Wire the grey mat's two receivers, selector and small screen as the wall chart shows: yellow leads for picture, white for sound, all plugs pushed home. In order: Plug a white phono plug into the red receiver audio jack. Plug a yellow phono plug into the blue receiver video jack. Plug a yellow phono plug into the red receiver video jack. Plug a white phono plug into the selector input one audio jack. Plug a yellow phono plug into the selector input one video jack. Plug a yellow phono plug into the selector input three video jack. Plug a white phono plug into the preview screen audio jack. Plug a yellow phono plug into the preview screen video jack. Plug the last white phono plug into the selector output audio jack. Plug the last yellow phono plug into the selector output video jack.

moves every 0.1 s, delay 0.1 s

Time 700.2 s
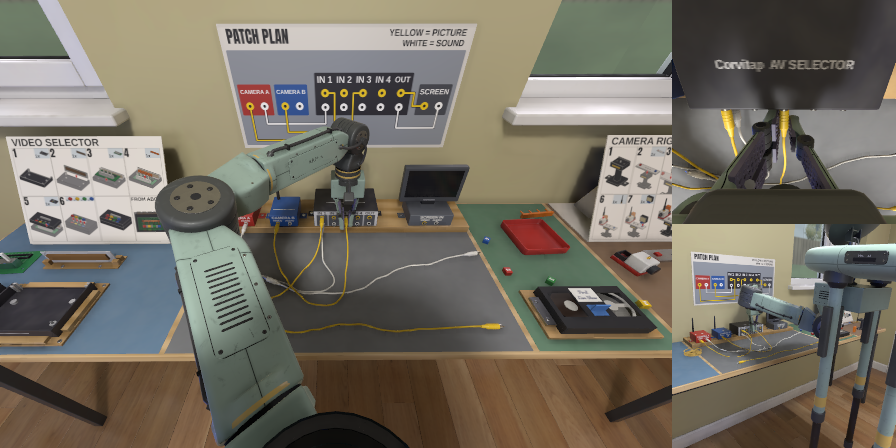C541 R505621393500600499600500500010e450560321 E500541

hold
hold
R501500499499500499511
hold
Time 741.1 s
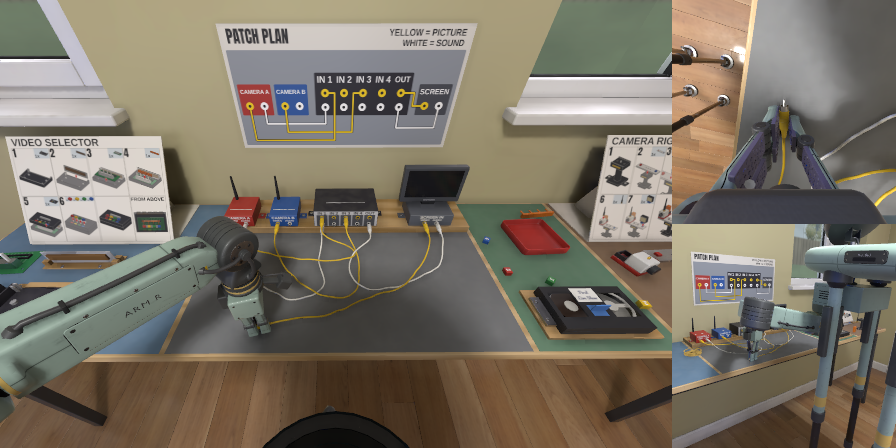C541 R456634322500600500474500597011e409561246 E500541

hold
hold
hold
R500491500
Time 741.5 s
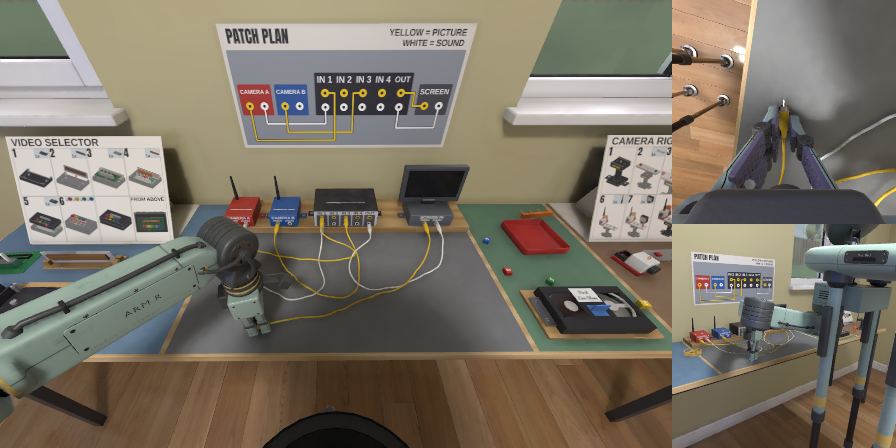C541 R456634322500600500474500597010e409561246 E500541

R502482501501501500500
R507473506503506501500
R512468512506512503500
R517468517508516504500e504486511
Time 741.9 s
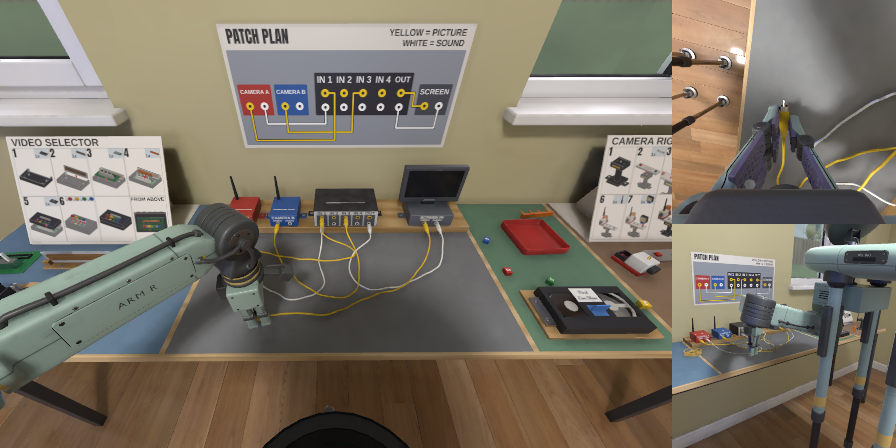C541 R457628323499600502477498597010e409558245 E500541

R519471519509518504500e504488513
R521475520508518504500e503491516
R522477521508518504500e503493519
R523479523507519504500e504493523
